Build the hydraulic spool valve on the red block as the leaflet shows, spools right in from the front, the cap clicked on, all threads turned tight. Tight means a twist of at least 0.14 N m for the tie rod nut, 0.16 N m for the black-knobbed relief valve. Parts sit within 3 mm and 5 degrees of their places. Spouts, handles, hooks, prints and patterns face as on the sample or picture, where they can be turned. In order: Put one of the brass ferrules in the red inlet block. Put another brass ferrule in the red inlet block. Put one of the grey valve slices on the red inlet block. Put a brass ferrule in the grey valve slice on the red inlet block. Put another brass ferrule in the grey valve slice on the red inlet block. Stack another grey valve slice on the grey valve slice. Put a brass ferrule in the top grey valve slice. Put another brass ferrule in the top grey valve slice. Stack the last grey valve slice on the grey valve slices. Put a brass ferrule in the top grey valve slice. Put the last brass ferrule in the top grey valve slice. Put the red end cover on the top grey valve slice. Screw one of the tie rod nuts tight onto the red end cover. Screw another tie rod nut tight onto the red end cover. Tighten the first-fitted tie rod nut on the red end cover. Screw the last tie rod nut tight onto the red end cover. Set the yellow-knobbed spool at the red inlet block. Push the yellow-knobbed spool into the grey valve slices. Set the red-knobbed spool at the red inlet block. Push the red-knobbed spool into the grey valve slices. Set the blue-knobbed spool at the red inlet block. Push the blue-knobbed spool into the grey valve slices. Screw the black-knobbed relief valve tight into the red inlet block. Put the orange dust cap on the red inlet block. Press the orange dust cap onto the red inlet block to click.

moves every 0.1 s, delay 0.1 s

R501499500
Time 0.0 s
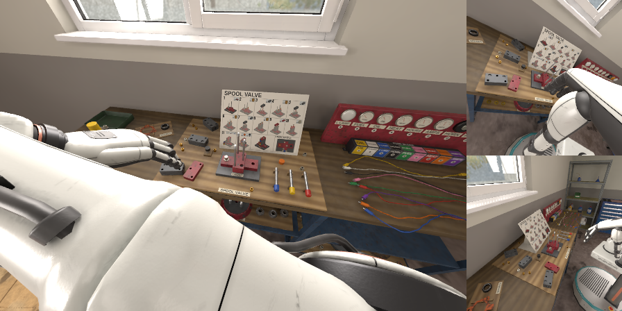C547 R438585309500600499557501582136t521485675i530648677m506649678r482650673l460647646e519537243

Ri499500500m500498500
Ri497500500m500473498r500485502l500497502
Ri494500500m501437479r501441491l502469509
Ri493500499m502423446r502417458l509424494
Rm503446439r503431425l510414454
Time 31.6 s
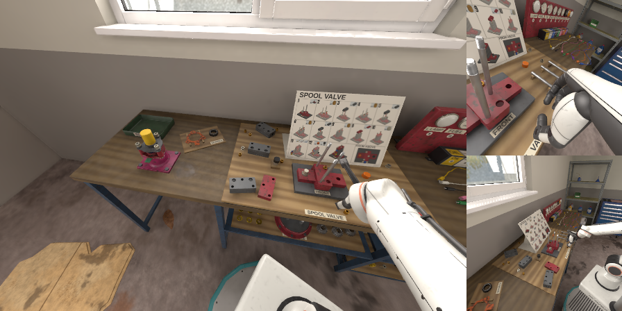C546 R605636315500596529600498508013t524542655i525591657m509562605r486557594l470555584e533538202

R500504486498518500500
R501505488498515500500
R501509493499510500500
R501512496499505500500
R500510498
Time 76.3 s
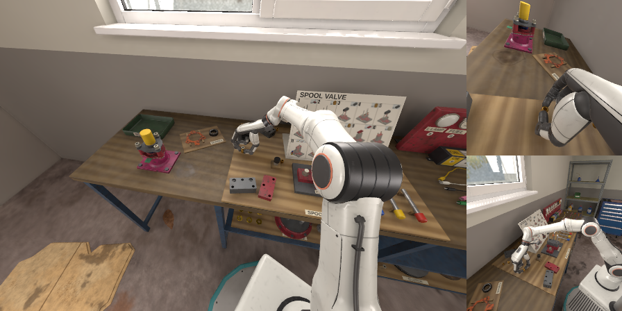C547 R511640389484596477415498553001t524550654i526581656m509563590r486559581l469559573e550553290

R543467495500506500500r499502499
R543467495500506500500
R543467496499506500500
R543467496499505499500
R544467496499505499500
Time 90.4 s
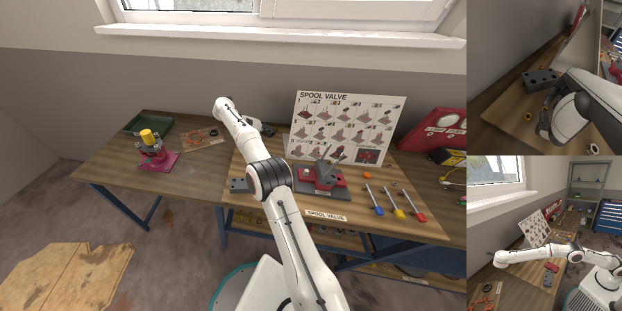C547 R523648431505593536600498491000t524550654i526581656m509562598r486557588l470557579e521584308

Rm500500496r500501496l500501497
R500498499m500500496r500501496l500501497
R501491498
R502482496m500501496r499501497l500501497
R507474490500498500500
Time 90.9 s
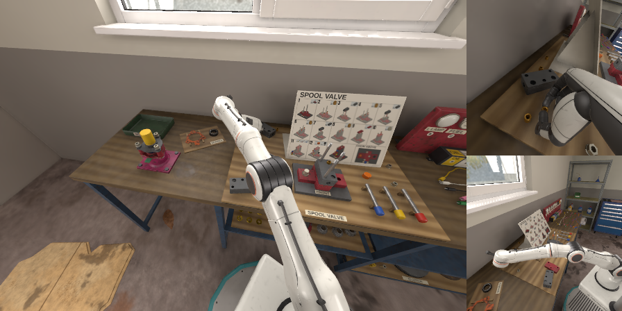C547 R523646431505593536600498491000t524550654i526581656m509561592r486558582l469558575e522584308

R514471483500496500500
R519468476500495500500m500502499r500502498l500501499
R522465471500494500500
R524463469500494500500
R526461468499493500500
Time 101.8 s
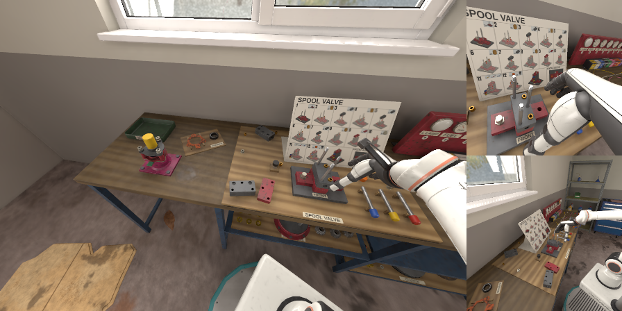C546 R600617336478593528577499563136t521485675i530649677m506649678r482649673l461644648e532535212

R500480500e500480500
R500482500e500480501
R500484499e500479501
R500491499e501483502
hold
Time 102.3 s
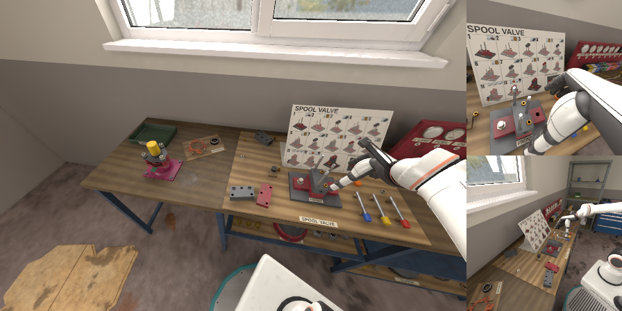C546 R600617336478593528577499564136t521485675i530649677m506649678r482649673l461644648e532535212

R501500500
hold
hold
hold
hold
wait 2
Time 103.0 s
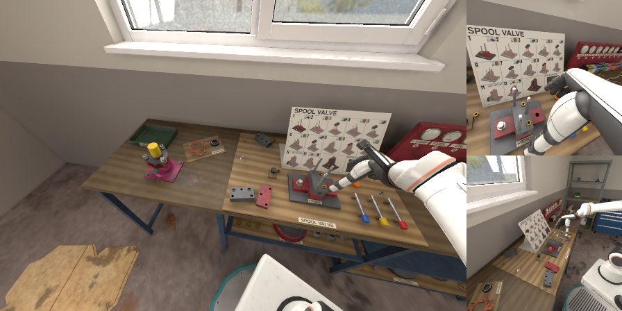C546 R600618336478593528577499564136t521485675i530649677m506649678r482649673l461644648e533535212

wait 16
R498493500t500506501i500495501m500497500r500498500l500497502
R493486501t500512501i500489501m500492500r500493500l500492504
R480481504499500499500t500515501i500486501m500487500r500489500l500490505
R467480508498500498500t500513500i500488500m500487500r500489500l500492504
R459479512497499497500t500512500i500489500m500487500r500489500l500491503
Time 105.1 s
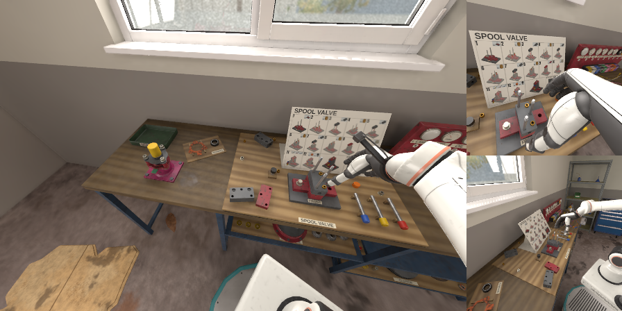C546 R594612337479594527577499563116t521499677i530635678m506638678r482640673l461635652e532536209

R456480516497499498500t500513500i500489500m500488500r500489500l500489503
R458486521497499499500t500514500i500489500m500488500r500489500l500490502
R462492527497499499500t500512500i500489500m500488500r500489500l500488501
R466501535497499498500t500509500i500489500m500488500r500488500l500496500
R470507541497499498500t500501500i500499500m500499500r500491500l500498499
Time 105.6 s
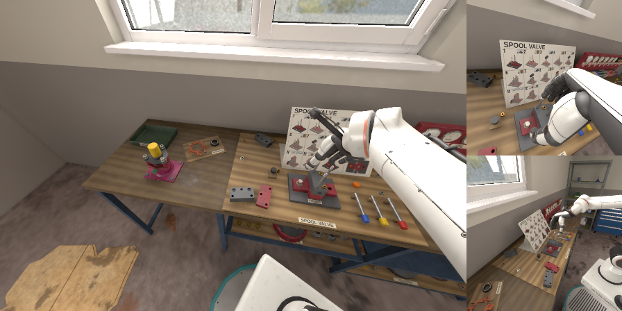C546 R573605348484596522577499563078t521518677i530617678m506618678r482622673l461617656e542535206

R473511544497499499500t501514499i500493500m500497500r500492500l500498499
R475513545498499499500t500501500i500497500m500496500r500498500l500496500
R476514546498499499500t500507499i500494499m500496500r500497500
R476514545498499499500t500495500i501500500m500497500r500498500
R476513545498500498500t500497500i500501500
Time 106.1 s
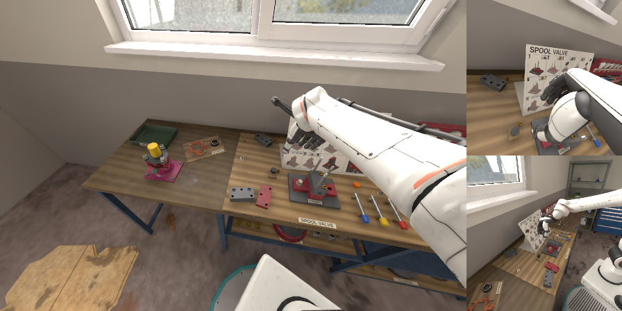C547 R559611372487598515577500564063t522526676i530609678m506612678r482613673l461614655e548531232

R476514546498500498500
R476514546499499498500
R477514545499499498500
R477513545498500498500
R480514545498500498500
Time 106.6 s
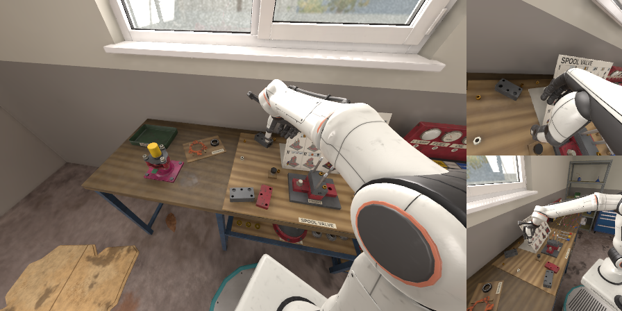C547 R545619396492599509576500564067t521523676i530611678m506611678r483612673l461614655e544536261

R484517544499499498500
R490520542499499498500
R497523540499500498500
R503527540498500498500
R509530540498500498500
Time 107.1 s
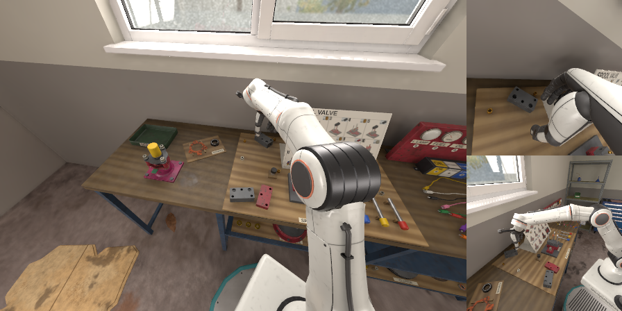C547 R539631420496600504576500565067t521523676i530611678m506611678r483612673l461614655e538552288

R513532538499500498500
R514530534499499498500
R513527529
R509522517501500499500
R505516506
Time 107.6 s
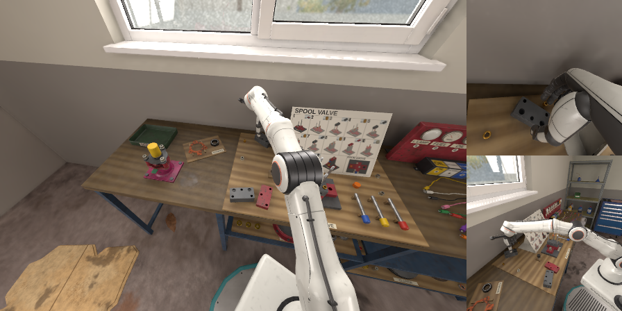C547 R545647438500600499576501565067t521523676i530611678m506611678r483612673l461614655e537577309

R502507500501500500500
hold
hold
hold
hold
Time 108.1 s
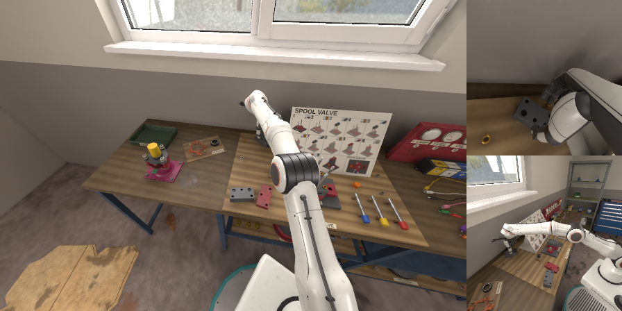C547 R545651439500600500576500565067t521523676i530611678m506611678r483612673l461614655e538581311

hold
R501498498
R501497498
hold
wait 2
R500506499
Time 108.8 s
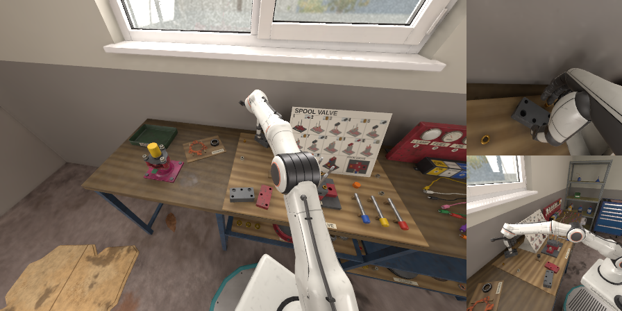C547 R546650439500600500576500565067t521523676i530611678m506611678r483612673l461614655e538580311

R500513499
R500518499501499500500
R500517499
R501515498
R501513499
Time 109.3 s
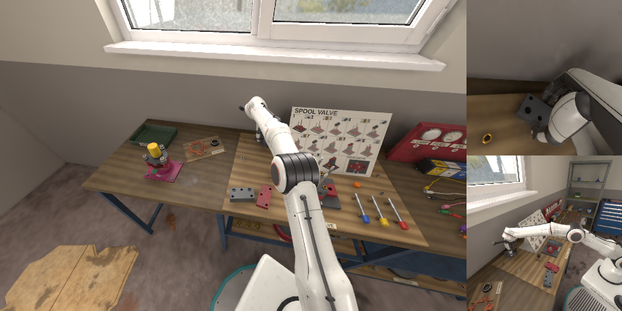C547 R545659439500600500575500566067t521523676i530611678m506611678r483612673l461614655e538581311

R500507499
R500502499
hold
Rt500502500i500497500m500498500r500497500l500498500
Rt500504500i500495500m500495500r500495500l500496500
R500498498t500504500i500495500r500495500l500496500
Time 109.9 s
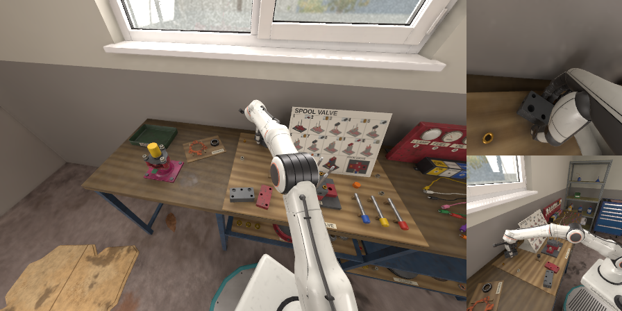C547 R546662439500600500576500566066t521523676i529610678m506611678r483611673l461614655e538582311

Rt500504500i500495500m500495500r500495500l500495500
Rt500503500i500495500m500495500r500495500l500495500
Rt500503500i500495500m500495500r500494500l500495500
Rt500503500i500501500m500501500r500494500l500495500
Rt500499500i500499500m499500500r500499500l501495500
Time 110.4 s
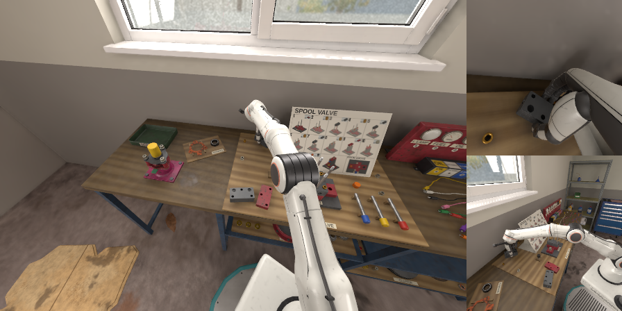C547 R546662439500600501575500566054t522528676i529603678m506603678r483603673l460606655e538582311

Rt501514498i500492499m500496499r500497499
Rt502529494i500483497m500491498r500495499
Rt503539489i500479495m501489497r500494498
Rr500494498
Rt502539488i499477494m500488497l500497500
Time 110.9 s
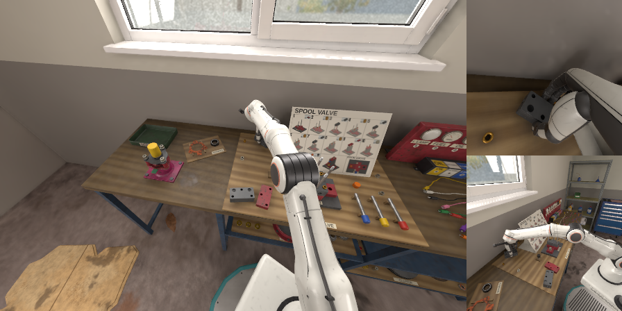C547 R545662439500600500575500566050t522531676i530602678m506602678r482601673l461601655e538581311

hold
hold
R501491499r501495499
R500483498
R499475496500498499500
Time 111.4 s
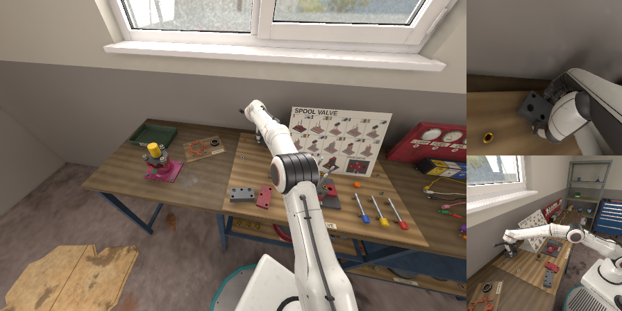C547 R546661439500600500575500566049t523531676i529602678m505602678r482601672l461598655e538581311

R497468493501495499500
R493466486501490500500
R490471479500486500500
R488473474500483500500
R487475472500482501500
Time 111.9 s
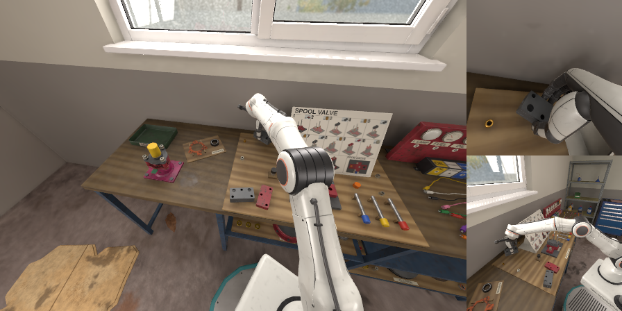C547 R543650433501600500566499575049t523531676i529602678m505602678r482601673l461598655e538568303

R487474473500482501500
R489474473500482500500
R493475473499482500500
R498475472499482501500
R503476472500482501500
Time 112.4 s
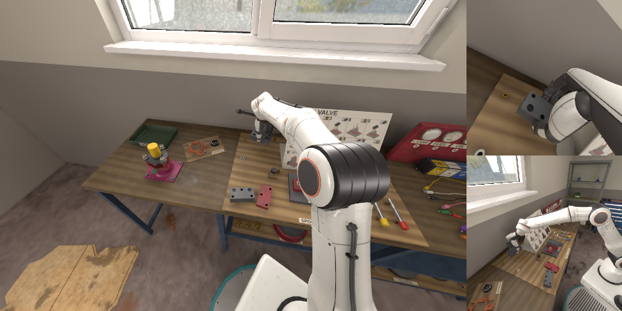C547 R537640419501600501536499593049t523531676i529602678m505602678r482601672l461598655e541550286

R506477471500482501500t500539488m501488496
R509478471499481501500
R513479471499481501500
R515479471499482501500
R515479470499482501500
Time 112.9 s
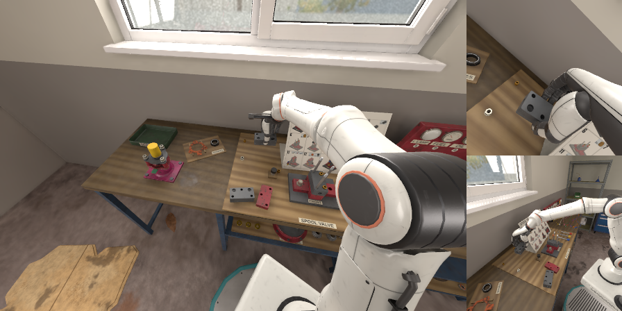C547 R540631404501600501502499600049t523531676i529602678m506602678r482601673l461598655e547540270

R515479470499482501500
R515480471499482501500
R516480473499482501500
R518481473499482501500
R520482474499481501500
